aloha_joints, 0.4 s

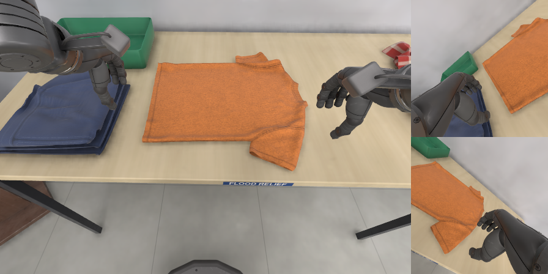R joints 102 69 -66 139 70 -91 67, 421 -236 161, 9 0 -100, 100 -1 9, 55, tips 15 12 125, 21 82 125, 4 82 125, -13 82 121, -28 85 109. L joints 130 54 -104 124 71 -75 73, 495 189 161, 9 0 -100, -100 1 -9, 56, tips 15 -11 124, 21 -82 125, 4 -82 125, -13 -83 122, -27 -85 110. Torso joints 173. Base. Head 0 43. Camera 162 0 445, 60 0 -80, 0 -100 0
[2.275, 0.951, -1.814, 2.172, 1.231, -1.302, 1.276, 0.58, 0.015, -0.011, 0.124, 0.021, -0.082, 0.125, 0.004, -0.082, 0.125, -0.013, -0.083, 0.122, -0.027, -0.085, 0.110, 1.781, 1.199, -1.149, 2.421, 1.229, -1.592, 1.177, 0.57, 0.015, 0.012, 0.125, 0.021, 0.082, 0.125, 0.004, 0.082, 0.125, -0.013, 0.082, 0.121, -0.028, 0.085, 0.109, 0.173, 0.000, 0.000, 0.000, 0.000, 0.751]

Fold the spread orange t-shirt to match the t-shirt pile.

[2.253, 0.918, -1.816, 2.175, 1.213, -1.304, 1.316, 0.49, 0.015, -0.020, 0.124, 0.021, -0.078, 0.125, 0.004, -0.080, 0.125, -0.013, -0.079, 0.122, -0.027, -0.081, 0.110, 1.763, 1.162, -1.167, 2.426, 1.199, -1.602, 1.213, 0.55, 0.015, 0.014, 0.125, 0.021, 0.079, 0.125, 0.004, 0.080, 0.125, -0.013, 0.080, 0.121, -0.028, 0.083, 0.109, 0.173, 0.000, 0.000, 0.000, 0.001, 0.751]
